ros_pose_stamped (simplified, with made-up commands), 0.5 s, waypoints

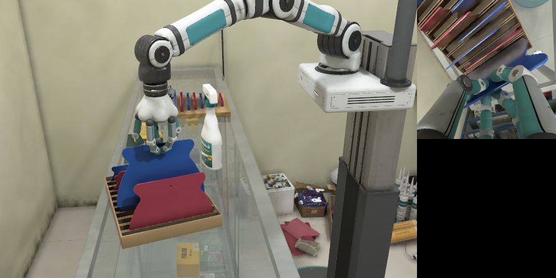R 659 410 232, 2 -1 -100, -27 96 -1, 1, tips 0 -8 145, 23 -9 146, 6 6 143, -6 6 143, -24 -9 146. Base. Camera 588 1426 696, -5 -92 -40, -100 7 -2
pose: {position: {x: 0.6589, y: 0.4102, z: 0.2316}, orientation: {x: -0.134, y: 0.991, z: -0.006, w: 0.008}}
gripper: {position: 0.0006}
thumb: {thumb_x: 0.0000, thumb_y: -0.0077, thumb_z: 0.1447}
index: {index_x: 0.0235, index_y: -0.0086, index_z: 0.1458}
middle: {middle_x: 0.0060, middle_y: 0.0063, middle_z: 0.1426}
ring: {ring_x: -0.0056, ring_y: 0.0064, ring_z: 0.1429}
little: {little_x: -0.0236, little_y: -0.0087, little_z: 0.1457}
base: {forward: 0.0000, left: 0.0000, turn_left: 0.000}

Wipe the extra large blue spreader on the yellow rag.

pose: {position: {x: 0.7104, y: 0.3292, z: 0.3305}, orientation: {x: -0.028, y: 0.991, z: 0.104, w: 0.077}}
gripper: {position: 0.0001}
thumb: {thumb_x: 0.0000, thumb_y: 0.0029, thumb_z: 0.1382}
index: {index_x: 0.0253, index_y: -0.0054, index_z: 0.1460}
middle: {middle_x: -0.0030, middle_y: -0.0028, middle_z: 0.1350}
ring: {ring_x: 0.0030, ring_y: -0.0027, ring_z: 0.1351}
little: {little_x: -0.0240, little_y: -0.0064, little_z: 0.1455}
base: {forward: -0.0001, left: 0.0000, turn_left: 0.000}
